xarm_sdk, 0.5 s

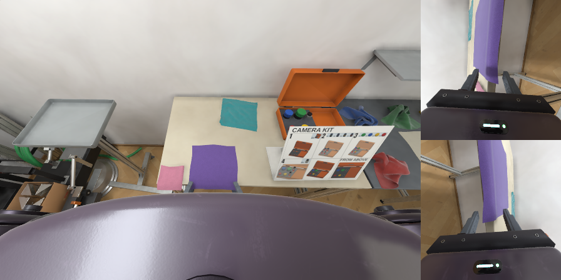R 259 -123 -2, 90 26 -35, 36 -1 93, 55. L 260 97 -2, 90 -28 -35, -36 0 -93, 55. Base. Head 0 60. Camera 118 0 727, 50 0 -87, 0 -100 0
right.set_servo_cartesian([258.6, -123.1, -1.8, 110.4, -5.7, 103.8])
right.set_gripper_position(427)
left.set_servo_cartesian([260.1, 96.8, -1.6, -110.3, -5.6, -105.2])
left.set_gripper_position(423)
base.move(0.0, 0.0, 0.0)
head.move(0.1, 60.2)

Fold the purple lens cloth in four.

right.set_servo_cartesian([265.6, -120.9, -0.8, 110.4, -5.7, 103.8])
right.set_gripper_position(311)
left.set_servo_cartesian([268.9, 95.2, -1.1, -110.4, -5.5, -105.2])
left.set_gripper_position(312)
base.move(0.0, 0.2, 0.0)
